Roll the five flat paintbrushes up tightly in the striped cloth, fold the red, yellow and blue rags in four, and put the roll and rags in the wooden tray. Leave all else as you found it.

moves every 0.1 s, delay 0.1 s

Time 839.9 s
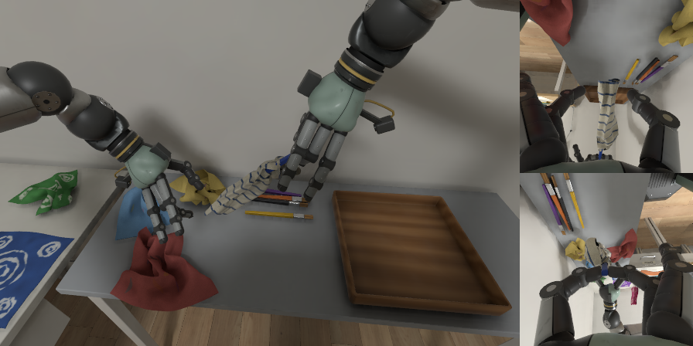C541 R517566340458591503492500400005t500486629i523581644m500508630r477588640e607505286 L466598346563577495508500600063t500541645i523398629m500461647r477398630e375540287

L509493499500500497500
L511497499500500497500
L510502499
L509507499
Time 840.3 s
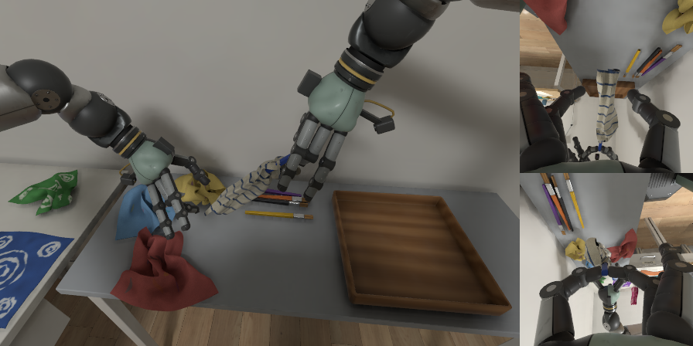C541 R517566340458591503492500400005t500486629i523581644m500508630r477588640e607505286 L470595346567574495508500600063t500541645i523398629m500461647r477398630e375541288

L509508498
L509508498
L509508498
L509509498
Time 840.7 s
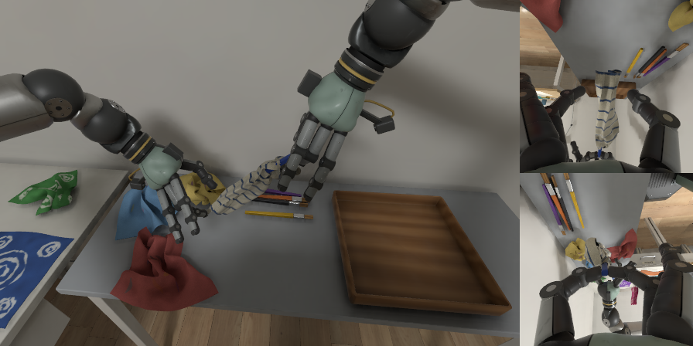C541 R517566340458591503492500400005t500486629i523581644m500508630r477588640e607505286 L473599346567574495508500600063t500542645i523398629m500461647r477398630e376542290

L509508498
L509508498
L508507498
L506506498
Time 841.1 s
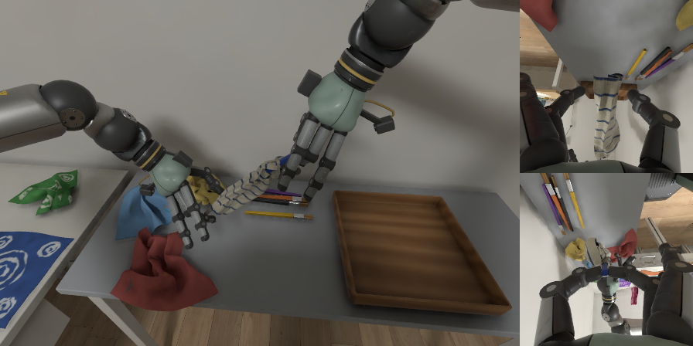C541 R517566340458591503492500400005t500486629i523581644m500508630r477588640e607505286 L477603345567574495508500600063t500542645i523398629m500461647r477398630e378543292

L505505498
hold
L502500499
hold
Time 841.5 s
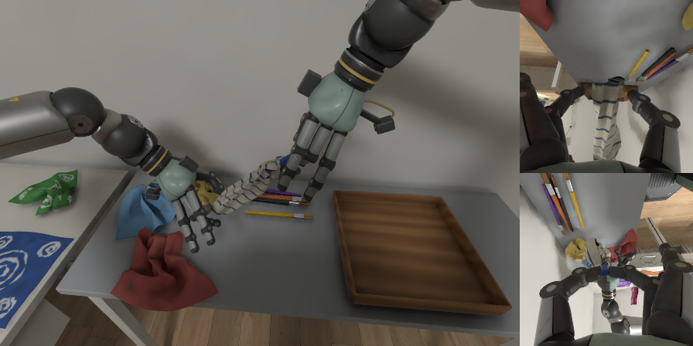C541 R517566340458591503492500400005t500486629i523581644m500508630r477588640e607505286 L479605345567574495508500600063t500542645i523398629m500461647r477398630e378544293

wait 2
Lt500497500m500504500
Lt500495500m500505500
Lm500505500
Lt500495500m500505500
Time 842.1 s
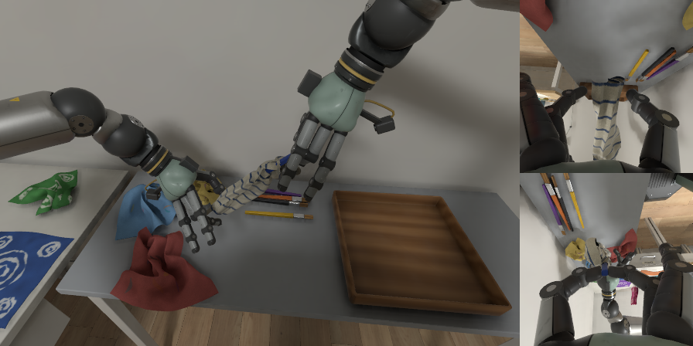C541 R517566340458591503492500400005t500486629i523581644m500508630r477588640e607505286 L479605345567574495508500600057t500539645i523398629m500464647r477398630e379544293

Lt500495500m500505500
Lt500495500m500505500
Lt500495500m500505500
Lt500495500m500506500
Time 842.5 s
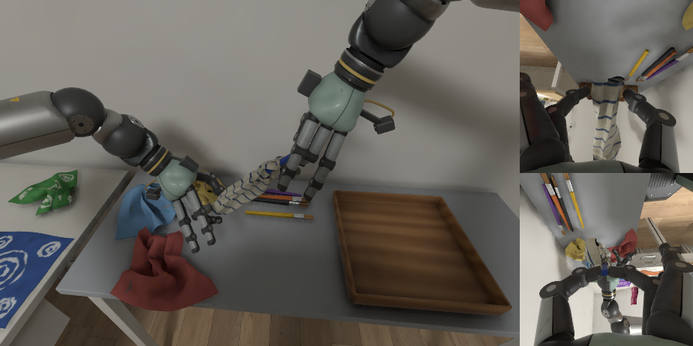C541 R517566340458591503492500400005t500486629i523581644m500508630r477588640e607505286 L479605345567574495508500600047t500534645i523398629m500469647r477398630e379544293

Lt500495500m500506500
Lt500495500m500506500
Lt500495500m500506500
Lt500495500m500506500
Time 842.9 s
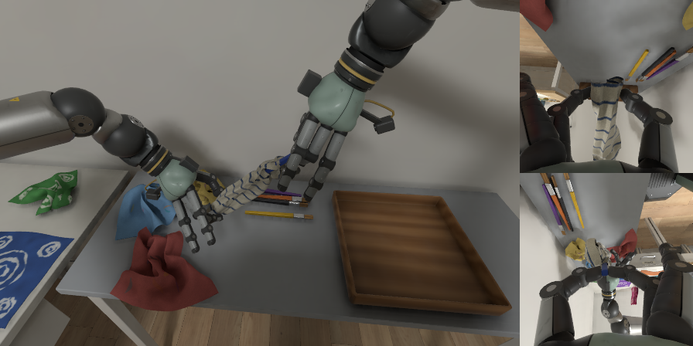C541 R517566340458591503492500400005t500486629i523581644m500508630r477588640e607505286 L479605345567574495508500600034t500529645i523398629m500476647r477398630e379544293

Lt500495500m500506500
Lt500495500m500506500
Lt500495500m500506500
Lt500495500m500506500
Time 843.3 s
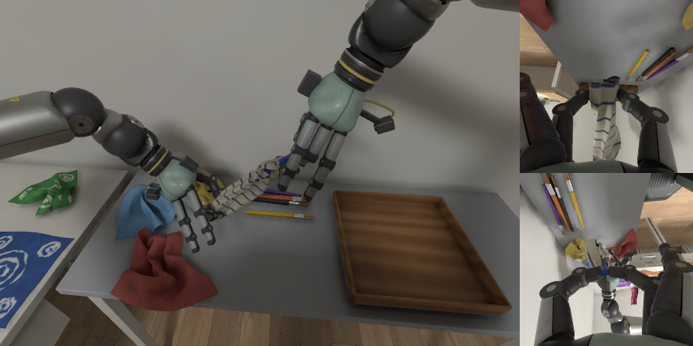C541 R517566340458591503492500400005t500486629i523581644m500508630r477588640e607505286 L479605345567574495508500600022t500523645i523398629m500483647r477398630e379544293

Lt500495500m500506500
Lt500495500m500506500
Lt500495500m500506500
Lt500495500m500506500
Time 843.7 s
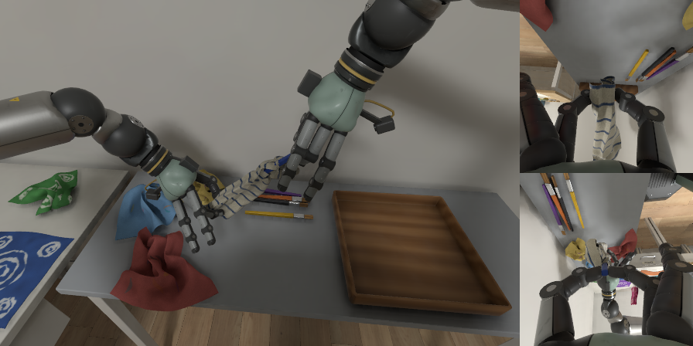C541 R517566340458591503492500400005t500486629i523581644m500508630r477588640e607505286 L479605345567574495508500600009t500518645i523398629m500490647r477398630e379544293

Lt500495500m500506499
Lt500495500m500506499
Lt500495500m500506500
Lt500495500
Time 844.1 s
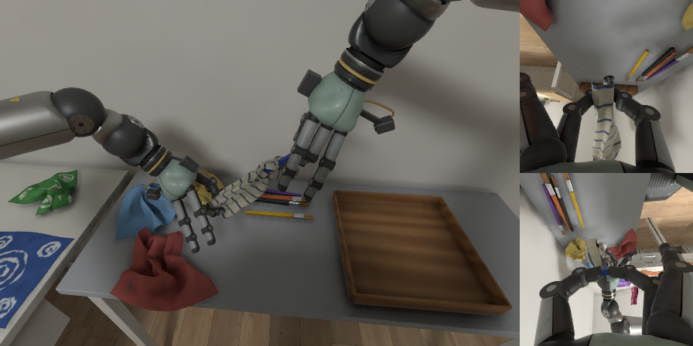C541 R517566340458591503492500400005t500486629i523581644m500508630r477588640e607505286 L479605345567574495508500600000t500513645i523398629m500495647r477398630e379544293

Lt500494499m500505499
Lt500495498m500509496
Lt500488495i500503503m500518491r500501501
Lt500483492i500506505m500526485r500505504
Lt500481491i500506505m500529483r500508506
Li500506505r500507505
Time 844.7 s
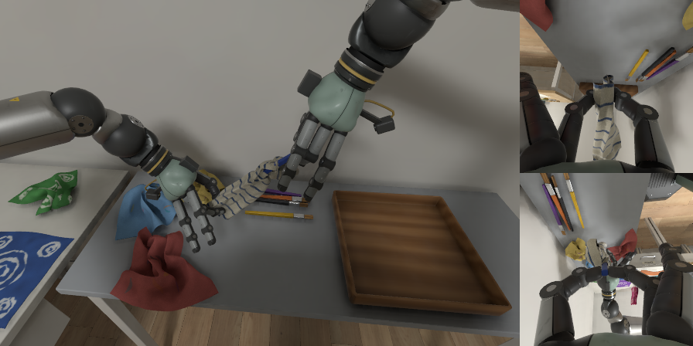C541 R517566340458591503492500400005t500486629i523581644m500508630r477588640e607505286 L479605345567574495508500600000t500513646i523400632m500496648r477400632e379544293

Li500506505m500528483r500507505
Li500506505r500507504
Li500506504r500507504
Lr500507504
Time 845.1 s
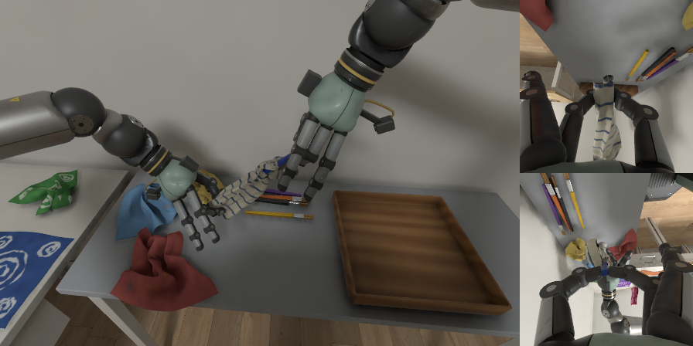C541 R517566340458591503492500400005t500486629i523581644m500508630r477588640e607505286 L479605345567574495508500600000t500513646i523407637m500496648r477410638e379544293

Lr500507504
Lr500507504
Lr500507503
hold
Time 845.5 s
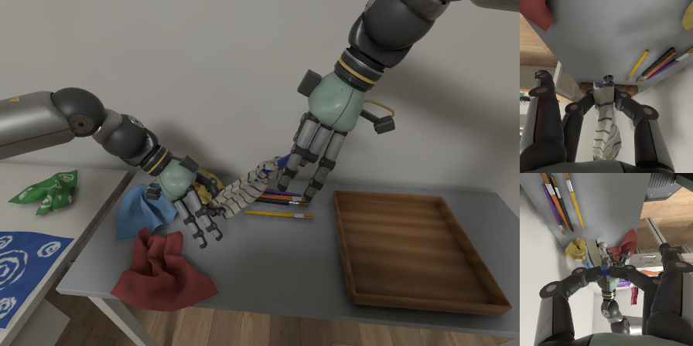C541 R517566340458591503492500400005t500486629i523581644m500508630r477588640e607505286 L479605345567574495508500600000t500513646i523415643m500496648r477418643e379544293

Ri500499500
hold
hold
hold
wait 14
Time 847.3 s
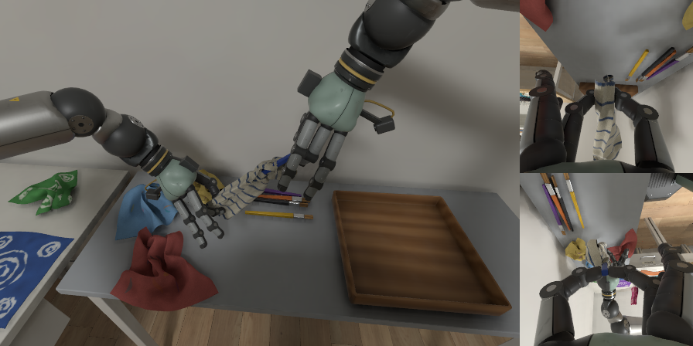C541 R517566340458591503492500400005t500486629i523580644m500508630r477588640e607505286 L479605345567574495508500600000t500513646i523415643m500496648r477423645e379544293

hold
hold
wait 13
R502502499500500499500 L501500499500500501500
R505505499500500498500 L501500499500500502500
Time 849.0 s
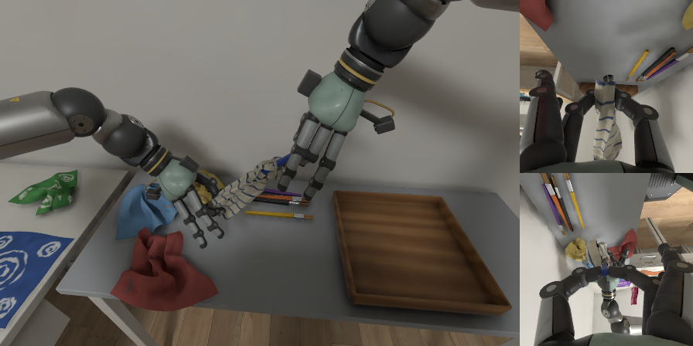C541 R517566340458591503492500400005t500486629i523580644m500508630r477588640e607505286 L479605345567574495508500600000t500513646i523415643m500496648r477423645e379544293

R508509498500500497500 L500500499500500503500
R511513498500500495500 L500501499501500505500
R514517497499500493500 L501502499501500506500
R516519497499500492500 L502502498501500507500
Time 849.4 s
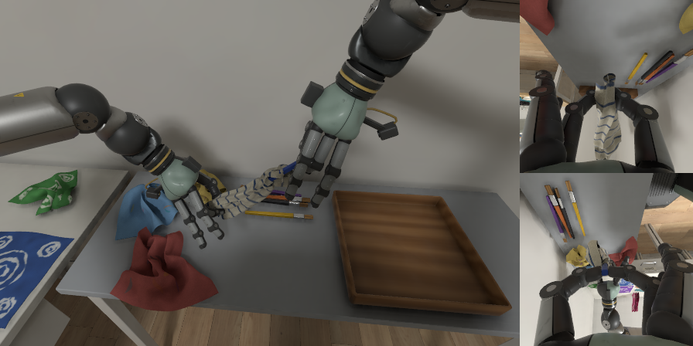C541 R521571340464593503492500400005t500486629i523580644m500508630r477588640e607506286 L479606345563578495508500600000t500513646i523415643m500496648r477423645e380543295

R516521497499500491500 L502502499501500508500e510488509
R515521497499500491500 L501502499501500507500
R513522498500500492500e491498505 L501502499501500507500
R512523498500500492500 L500502499500500507500
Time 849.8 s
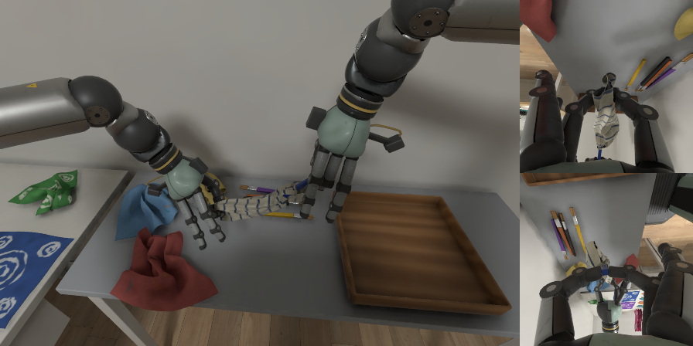C541 R528581339476597501492500400005t500486629i523580644m500508630r477588640e605505288 L480608345554584496508500600000t500513646i523415643m500496648r477423645e383539298

R512522498499500492500 L501502499501500508500
R511523498499500491500 L501502499501500508500
R510524498500500491500 L502502499501500507500
R509524498500500492500 L501502499501499507500
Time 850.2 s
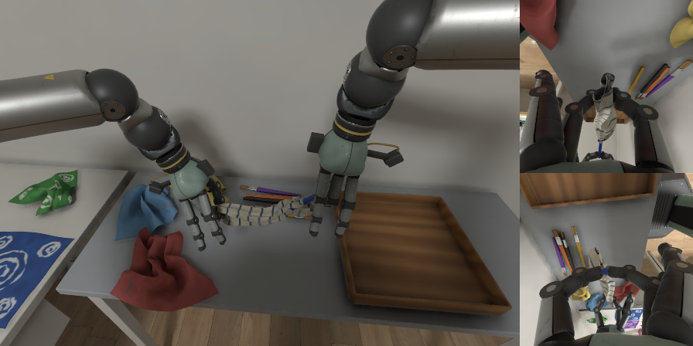C541 R533591339488599501492500400005t500486629i523580644m500508630r477588640e601505290 L480609345545589496508500600000t500513646i523415643m500496648r477423645e388536301

R508523498499500492500 L501502499501500507500
R506519498499500493500t500503499m500493496 L501501499500500506500
R504513499500500495500 L501501499500500504500
R503507498
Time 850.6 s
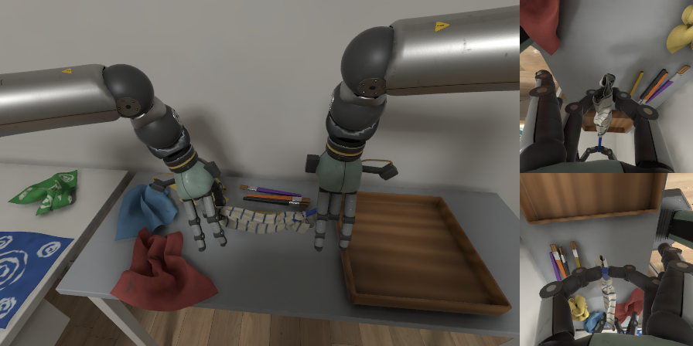C541 R536601338499600500492499400005t500486629i523580644m500508630r477588640e596507294 L480610345536593497508500600000t500513646i523415643m500496648r477423645e393533304

R502502498
hold
hold
Ri500501500m500494496r500502498
Ri500502500
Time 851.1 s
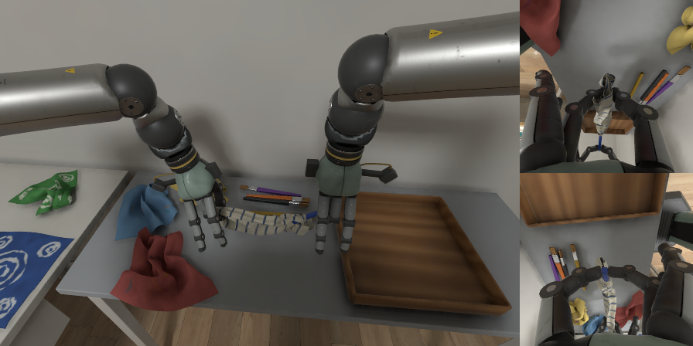C541 R537602338500600500492500400005t500486629i523580644m500508630r477588640e595508295 L480610345536593497508500600000t500513646i523415643m500496648r477423645e394533305

Rt500504498i500503499m500493496r500503498
Rt500507496m500489493r500505497
R502499499t500510495i500499500m500485490r500504497
R504499498i500497501r500501499
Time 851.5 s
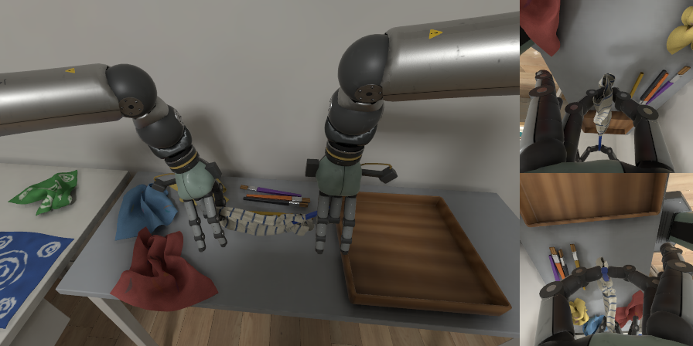C541 R537602338500600500492500400004t500486629i523583643m500508630r477589640e596508295 L480610345536593497508500600000t500513646i523415643m500496648r477423645e394533305

R506499498r500499501
R506499498i500497501r500496503e501498498
R506498498i500498501
R506498498r500499501
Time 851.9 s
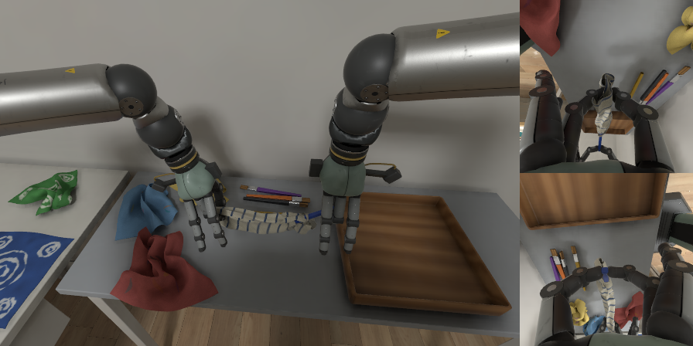C541 R538602338500600500492500400004t500487629i523580644m500508630r477589640e597507294 L480610345536593497508500600000t500513646i523415643m500496648r477423645e394533305

R506498498
R506499498
R506499498
R506498498
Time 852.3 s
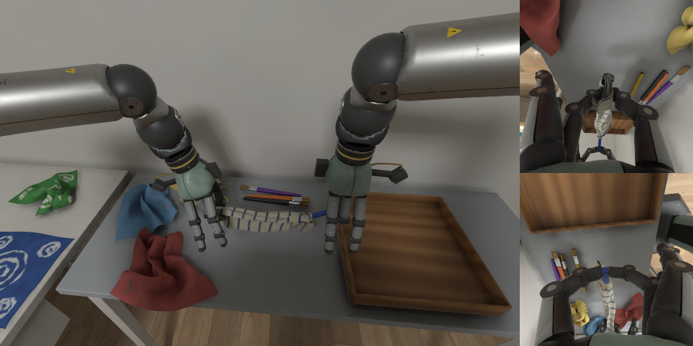C541 R541602338500600500492500400004t500487629i523578645m500508630r477587641e599507293 L480610345536593497508500600000t500513646i523415643m500496648r477423645e394533305

R506498498
R506499498
R506499498
R507498498
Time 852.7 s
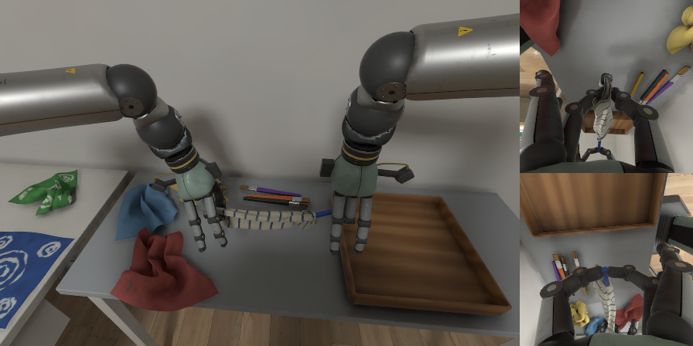C541 R543601337500600500492500400004t500487629i523578645m500508630r477587641e601507292 L480610345536593497508500600000t500513646i523415643m500496648r477423645e394533305

R507498498
R506499498
R506499498
R506498498
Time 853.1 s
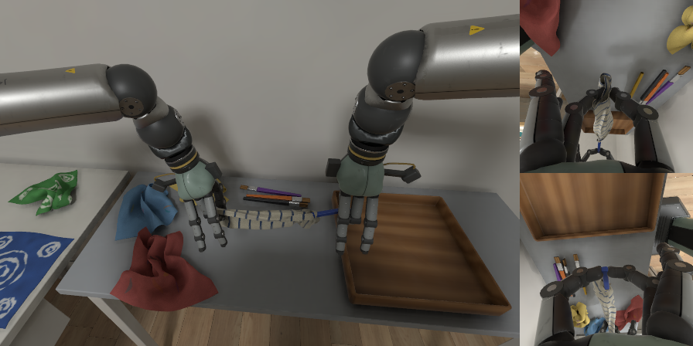C541 R546601337500600500492500400004t500487629i523578645m500508630r477587641e602507291 L480610345536593497508500600000t500513646i523415643m500496648r477423645e394533305

R506498498
R506499498
R506499498
R506498498
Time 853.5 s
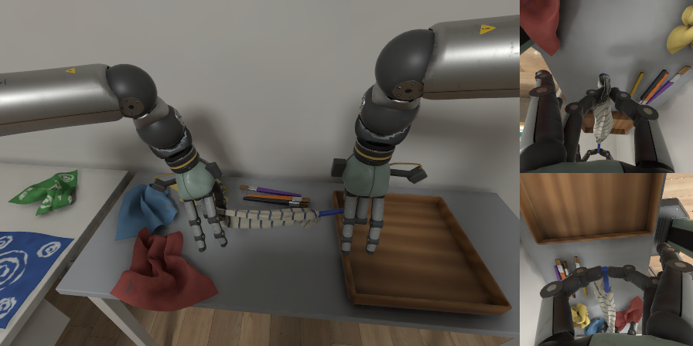C541 R548601337500600500492500400004t500487629i523578645m500508630r477587641e604507290 L480610345536593497508500600000t500513646i523415643m500496648r477423645e394533305

R506498498 L500500499500500501500
R507498498
R507498498 L499499499
R506498498
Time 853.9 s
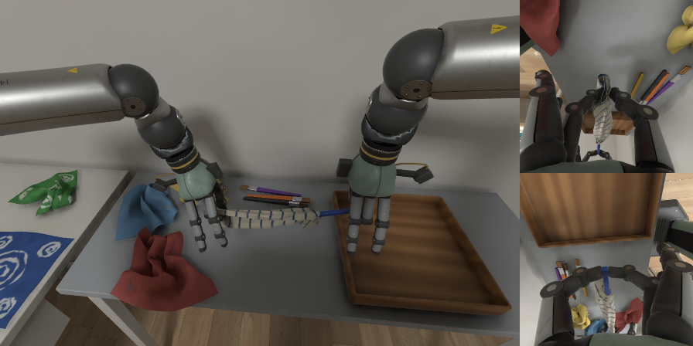C541 R551600336500600500492500400004t500487629i523578645m500508630r477587641e606507288 L480611345535594497508500600000t500513646i523415643m500496648r477423645e394532305

R506498498
R506498498
R506498498
R507499498
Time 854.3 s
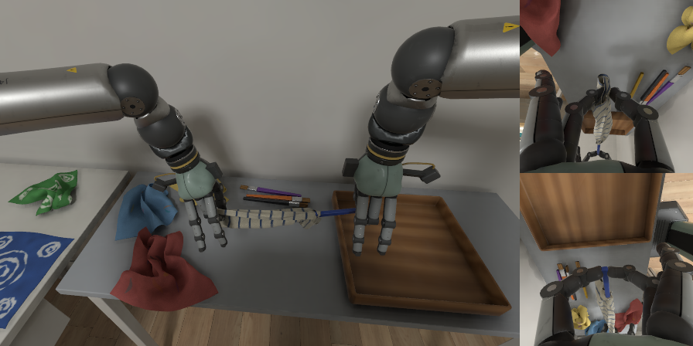C541 R553600336500600500492500400004t500487629i523578645m500508630r477587641e608507287 L480610345535594497508500600000t500513646i523415643m500496648r477423645e394532305

R507499498
R506498498
R506498498
R507498498e501498497
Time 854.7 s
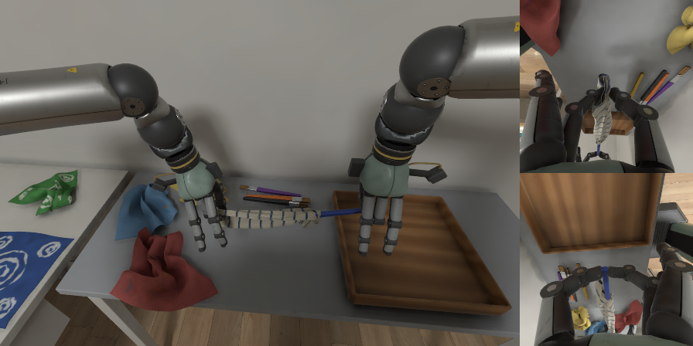C541 R555599336500600500492500400004t500487629i523578645m500508630r477587641e609507286 L480610345535594497508500600000t500513646i523415643m500496648r477423645e394532305

R507499498
R506498498
R506498498
R506498498
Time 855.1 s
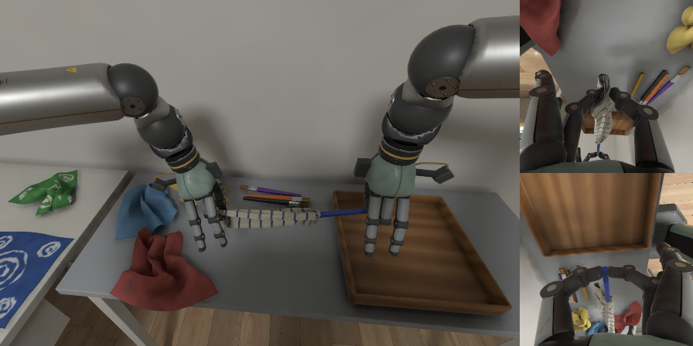C541 R558599336500600500492500400004t500487629i523578645m500508630r477587641e611507284 L480610345535594497508500600000t500513646i523415643m500496648r477423645e394532305

R507498498
R507498498
R506499498
R506499498
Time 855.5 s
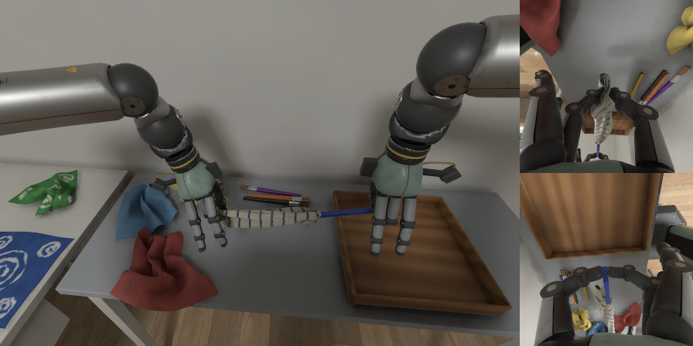C541 R560599335500600500492500400004t500487629i523578645m500508630r477587641e612507283 L480610345535594497508500600000t500513646i523415642m500496648r477423645e394532305

R506498499
R506498499
R504498499
R503499498
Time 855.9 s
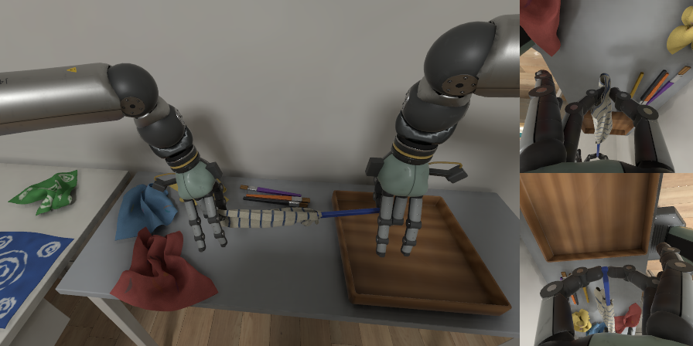C541 R563598335500600500492500400004t500487629i523578645m500508630r477587641e614507282 L480610345535594497508500600000t500513646i523415642m500496648r477423645e394532305

hold
hold
Rt500509494i500499500m500486491
hold
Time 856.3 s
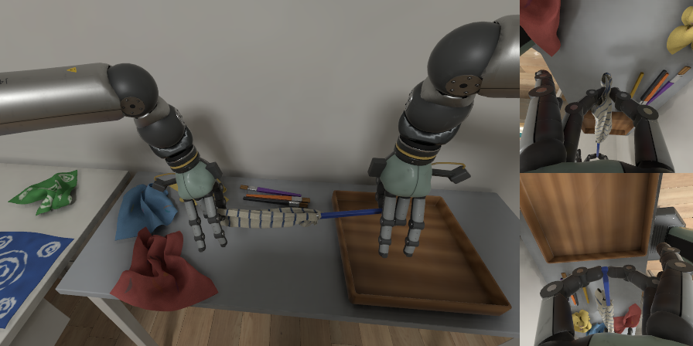C541 R563598335500600500492500400004t500487629i523578645m500508630r477587641e614507281 L480610345535594497508500600000t500513646i523415642m500496648r477423645e394532305

hold
hold
hold
hold
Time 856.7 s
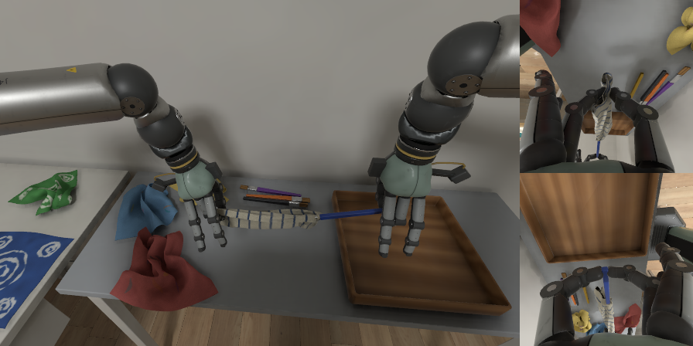C541 R563598335500600500492500400003t500487629i523577645m500508630r477587641e614507281 L480610345535594497508500600000t500513646i523415642m500496648r477423645e394532305

hold
hold
hold
R500499499
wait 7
R500499499
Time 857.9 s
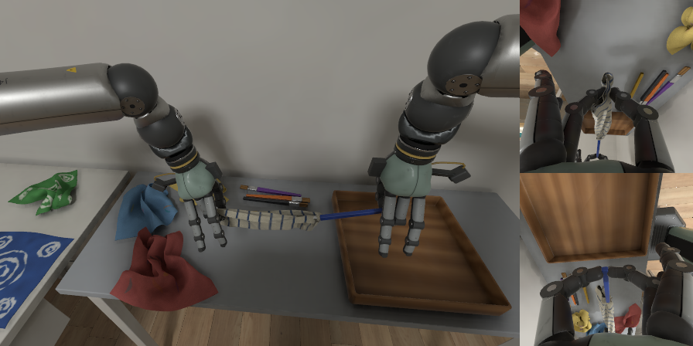C541 R563598335500600500492500400003t500487629i523577645m500508630r477587641e614507281 L480610345535594497508500600000t500513646i523415642m500496648r477423645e394532305

hold
hold
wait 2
R501500499
R502500499 L501500499
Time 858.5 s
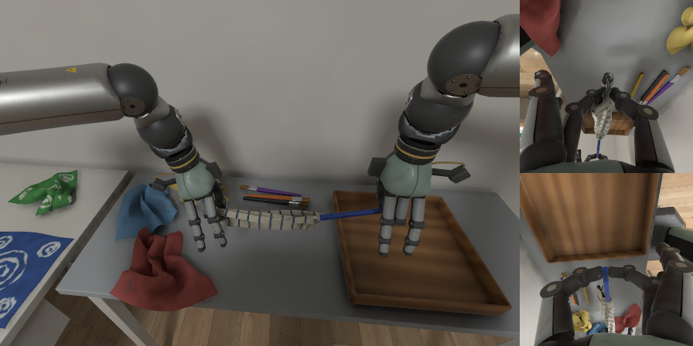C541 R563598335500600500492500400003t500487629i523577645m500508630r477587641e614507281 L480610345535594497508500600000t500513646i523415642m500496648r477423645e394532305

R504501499 L502500499
R505502500
R505502500 L502499499
R505502499 L502500499
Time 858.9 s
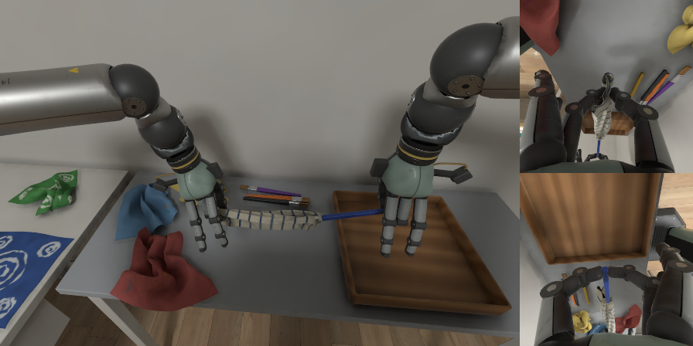C541 R565599335500600500492500400003t500487629i523577645m500508630r477587641e615508281 L480611345535594497508500600000t500513646i523415642m500496648r477423645e394532306

R506502499 L502500499
R506501499
R505501499 L501499498
R505502499 L501500498i500497498
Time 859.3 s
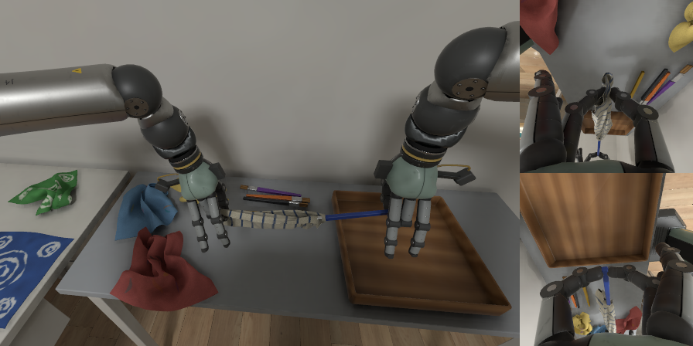C541 R567600335500600500492500400003t500487629i523577645m500508630r477587641e616509281 L481611345535594497508500600000t500513646i523414642m500496648r477423645e395532306

R505502500 L501500499
R506502500 L501500499
R506501500 L501500499
R505501499 L501500499
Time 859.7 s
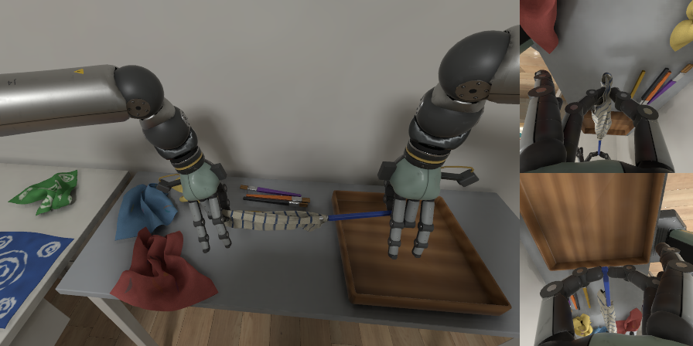C541 R569601336500600500492500400003t500487629i523577645m500508630r477587641e617510280 L482611345535594497508500600000t500513646i523415642m500496648r477423645e395533306

R505502499 L501499499
R505502499 L502499499
R505502499
R506502499 L502500499
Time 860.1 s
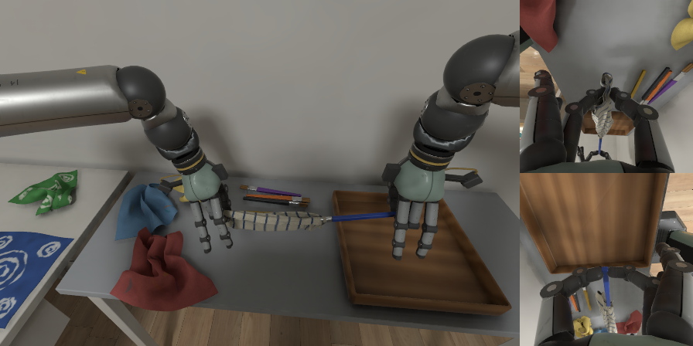C541 R571602336500600500492500400003t500487629i523577645m500508630r477587641e618510280 L483611345535594497508500600000t500513646i523414642m500496648r477423645e396533307

R505501500
R505501500 L502500499
R505502499
R505502499e499499500 L501500498
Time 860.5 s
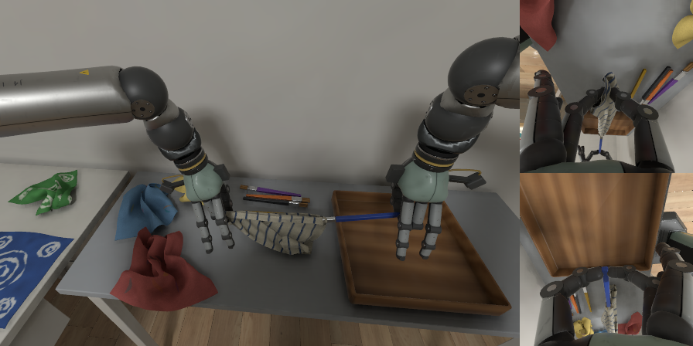C541 R574603336500600500492500400003t500487629i523577645m500508630r477587641e619511279 L484611345535594497508500600000t500513646i523414642m500496648r477423645e396533307

R505501499 L501499498
R505501500 L501499499
R506502500 L501500499
R505502500 L502500499
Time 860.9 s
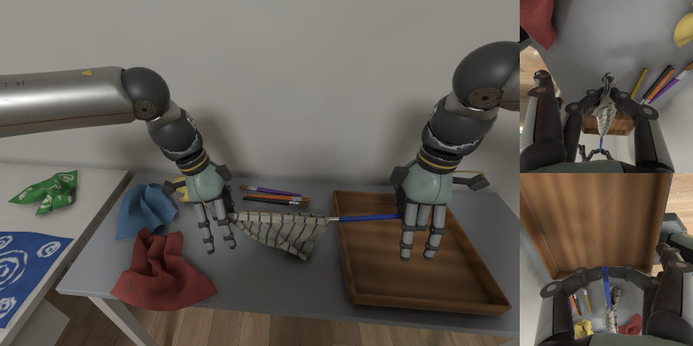C541 R576604337500600500492500400003t500487629i523577645m500508630r477587641e620511279 L485612345535594497508500600000t500513646i523414642m500496648r477423645e397533308

R505501499 L502500499
R505501499 L502500499
R505502499
R505502500 L501499499
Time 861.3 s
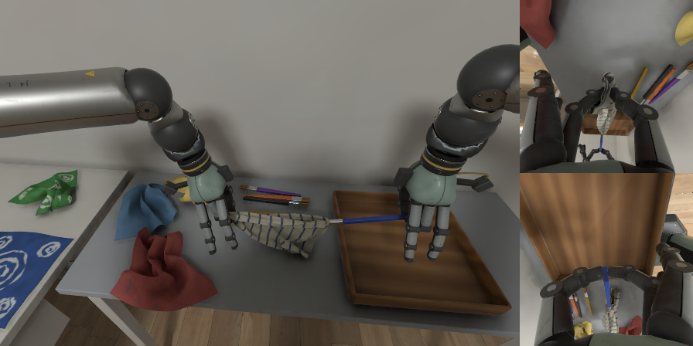C541 R578605337500600500492500400003t500487629i523577645m500508630r477587641e621512278 L485612345535594497508500600000t500513646i523414642m500496648r477423645e397533308

R505502500 L502499499
R505501499 L502500499
R505501499 L501500499
R505501500 L501500499
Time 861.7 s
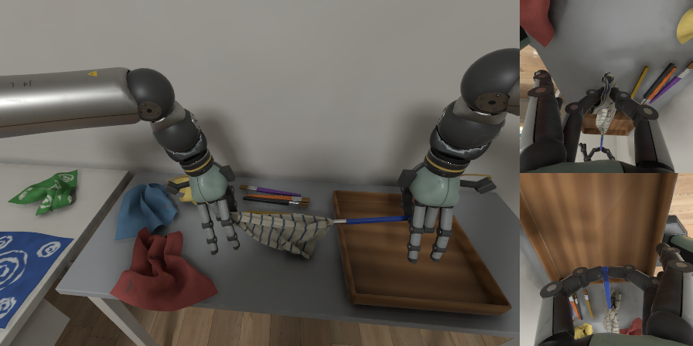C541 R580606337500600500492500400003t500487629i523577645m500508630r477587641e622513277 L486612345535594497508500600000t500513646i523414642m500496648r477423645e398533309

R505502500 L501500499
R505502499 L502500499
R505502499
R505501500 L502499498
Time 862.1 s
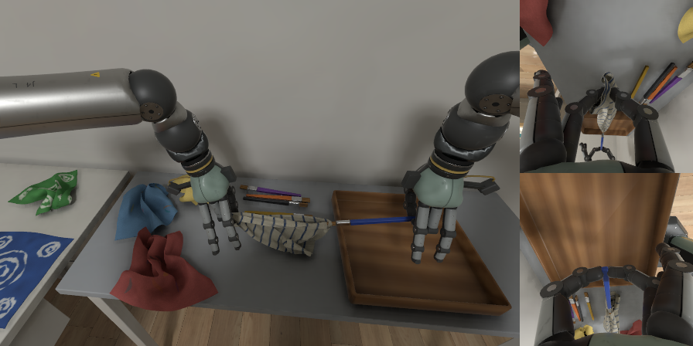C541 R583607337500600500492500400003t500487629i523577645m500508630r477587641e623514277 L487612345535594497508500600000t500513646i523414642m500496648r477423645e399533309

R504501500
R504502499 L501500499
R505502499 L501500499
R505501500 L502500499
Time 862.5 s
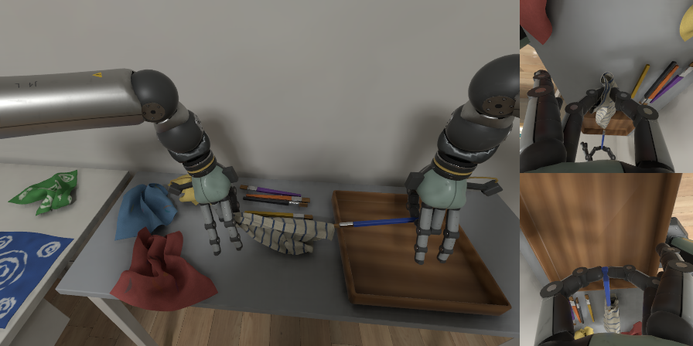C541 R585609338500600500492500400003t500487629i523577645m500508630r477587641e624515277 L488613345535594497508500600000t500513646i523414642m500496648r477423645e399533309

R505501500
R505502499 L501499499
R505502499 L502500499
R504501500 L502500499
